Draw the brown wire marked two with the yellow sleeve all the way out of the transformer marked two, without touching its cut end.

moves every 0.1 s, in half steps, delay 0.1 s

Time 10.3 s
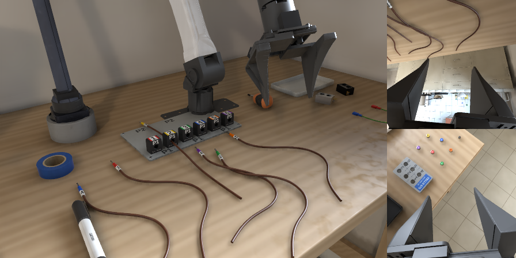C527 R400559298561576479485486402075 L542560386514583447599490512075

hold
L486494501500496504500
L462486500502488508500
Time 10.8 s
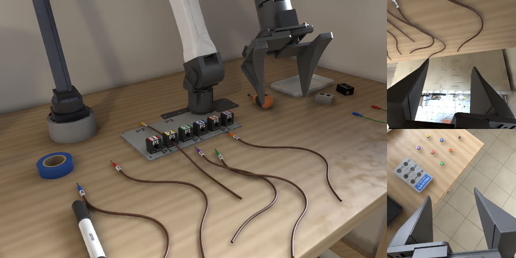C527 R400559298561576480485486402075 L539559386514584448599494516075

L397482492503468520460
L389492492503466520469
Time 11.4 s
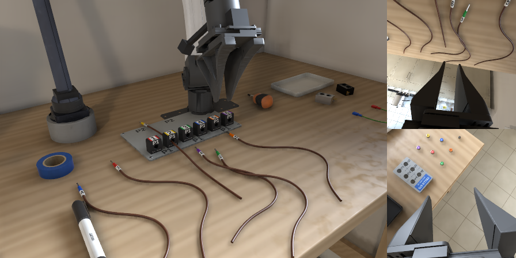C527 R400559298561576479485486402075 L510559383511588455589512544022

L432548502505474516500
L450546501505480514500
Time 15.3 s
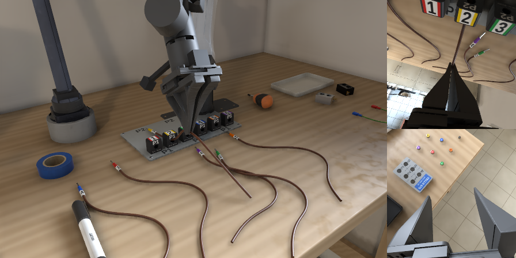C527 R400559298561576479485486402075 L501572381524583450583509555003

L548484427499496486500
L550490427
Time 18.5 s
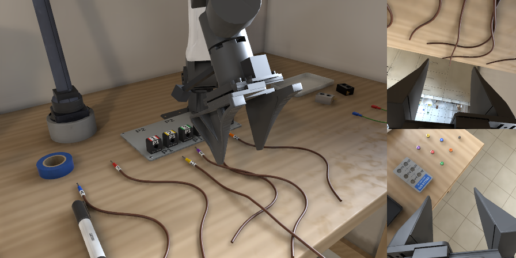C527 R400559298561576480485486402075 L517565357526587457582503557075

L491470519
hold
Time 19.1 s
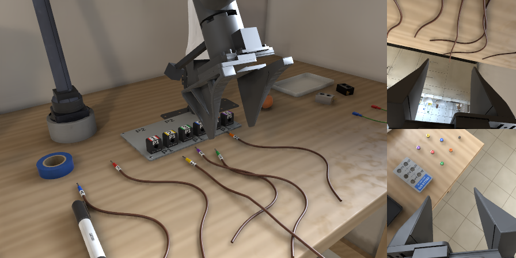C527 R400559298561576479485486402075 L516560360526587458582502557075

hold
hold
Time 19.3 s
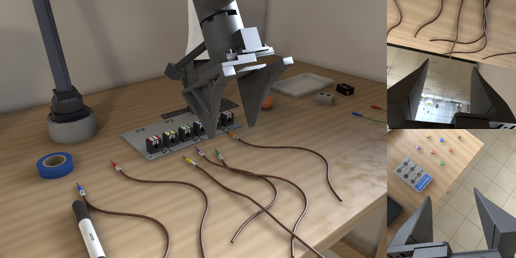C527 R400559298561576479485486402075 L516560360526587458582502557075

hold
hold
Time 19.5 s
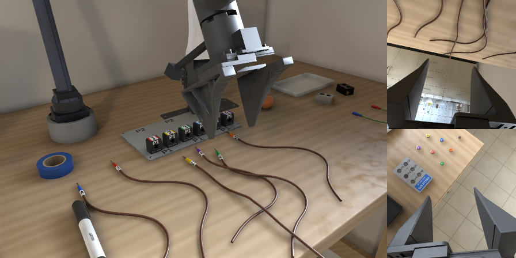C527 R400559298561576479485486402075 L516560360526587458582502557075

hold
hold
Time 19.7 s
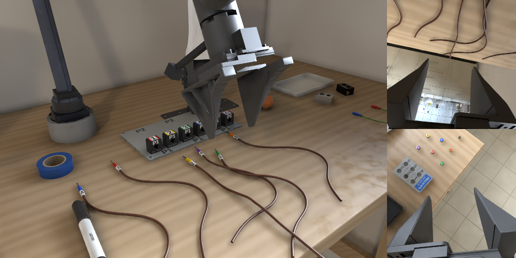C527 R400559298561576479485486402075 L516560360526587458582503557075

hold
hold
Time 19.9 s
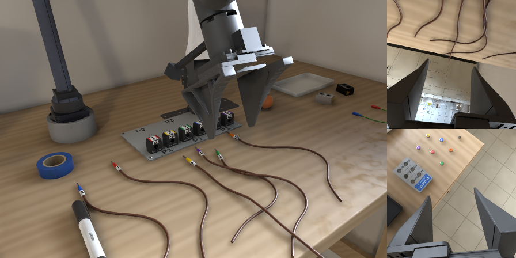C527 R400559298561576479485486402075 L516560360526587458582503557075

hold
hold
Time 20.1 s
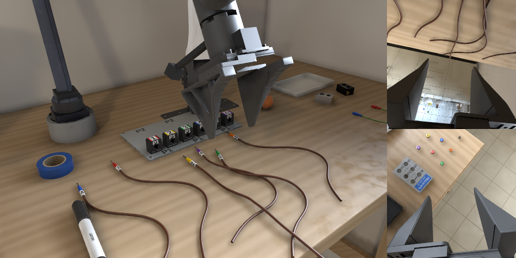C527 R400559298561576479485486402075 L516560360526587458582503557075

hold
hold
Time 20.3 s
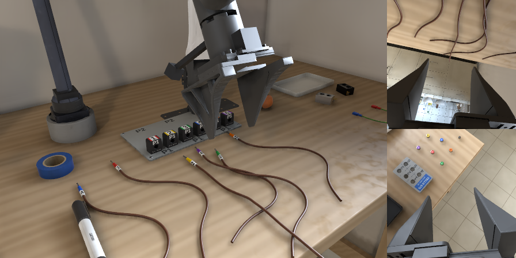C527 R400559298561576479485486402075 L516560360526587458582503557075

hold
hold
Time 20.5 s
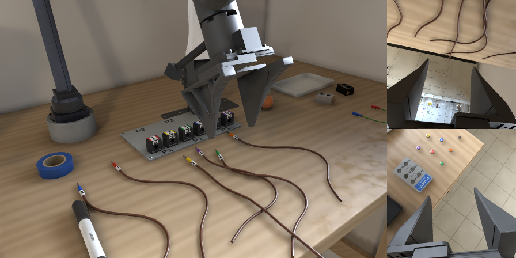C527 R400559298561576479485486402075 L516560360526587458582503557075

hold
hold
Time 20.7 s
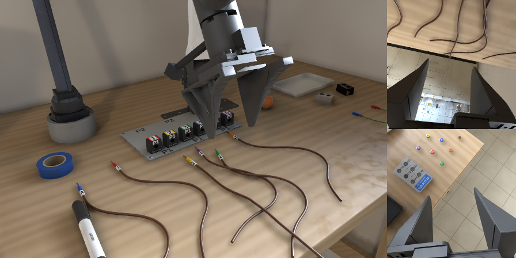C527 R400559298561576479485486402075 L516560360526587458582503557075

done
